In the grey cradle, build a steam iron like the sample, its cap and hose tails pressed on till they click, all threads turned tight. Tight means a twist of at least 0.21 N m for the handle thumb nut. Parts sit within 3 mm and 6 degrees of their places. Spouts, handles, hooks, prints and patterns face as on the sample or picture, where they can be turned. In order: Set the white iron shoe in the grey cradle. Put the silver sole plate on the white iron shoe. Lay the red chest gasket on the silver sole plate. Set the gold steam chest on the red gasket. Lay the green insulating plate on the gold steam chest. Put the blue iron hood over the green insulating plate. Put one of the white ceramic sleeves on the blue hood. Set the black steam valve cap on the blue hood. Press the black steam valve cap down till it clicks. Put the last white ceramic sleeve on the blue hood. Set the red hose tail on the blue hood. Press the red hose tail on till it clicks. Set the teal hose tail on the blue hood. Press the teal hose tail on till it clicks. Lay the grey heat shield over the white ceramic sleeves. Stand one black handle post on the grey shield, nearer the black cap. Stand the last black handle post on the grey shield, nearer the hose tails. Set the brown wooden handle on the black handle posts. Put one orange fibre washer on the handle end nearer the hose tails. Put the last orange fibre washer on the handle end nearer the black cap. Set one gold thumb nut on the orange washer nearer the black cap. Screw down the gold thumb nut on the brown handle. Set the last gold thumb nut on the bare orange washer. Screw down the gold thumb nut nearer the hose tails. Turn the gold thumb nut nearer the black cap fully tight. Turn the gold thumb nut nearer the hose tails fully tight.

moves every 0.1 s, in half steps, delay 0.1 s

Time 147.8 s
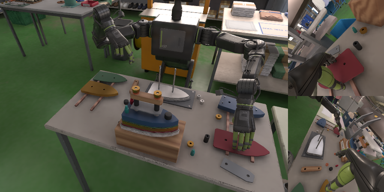C540 R472611459503600502572499430096t515489623i524605624m506605625r490540566l478539559e433615522 L594660370512599491535504594078t515498626i520408625m504403625r487404622l472406608e636604463

Lr500499500
Lt500505500i500493501m500498500r500496500l500492496
Lt500507499i500491500m500497500l500492497
hold
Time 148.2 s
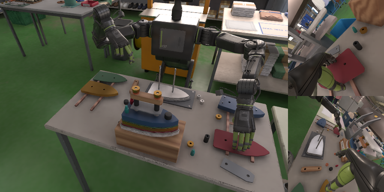C540 R472611459503600502572499431096t515489623i524605624m506605625r490540566l478539559e433615522 L594660370512599492535504594081t515501625i521407626m504402625r487402622l473407608e636604462

Li501495499l499496498
hold
Lm500499500
hold
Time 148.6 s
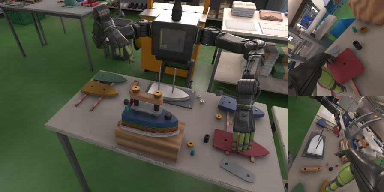C540 R472611459503600502572499431096t515489623i524605624m506605625r490540566l478539559e433615522 L595660370512599492535503594092t515507624i521398625m504400625r487400622l472399604e636604462

Li500501500
Lm500499500
Li500502500
hold
Li500502500
Lm500498500
Li500502501
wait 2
Lm500501500
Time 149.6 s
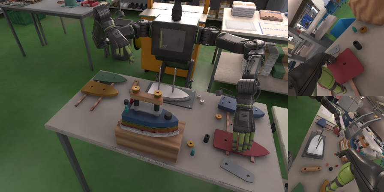C540 R472611459503600502572499431096t515489623i524605624m506605625r490540566l478539559e433615522 L595660370512599492535503594092t515507624i521400625m504399625r487400622l472399604e636604462

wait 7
Li500502500
hold
hold
hold
hold
hold
Li500502501
hold
hold
hold
hold
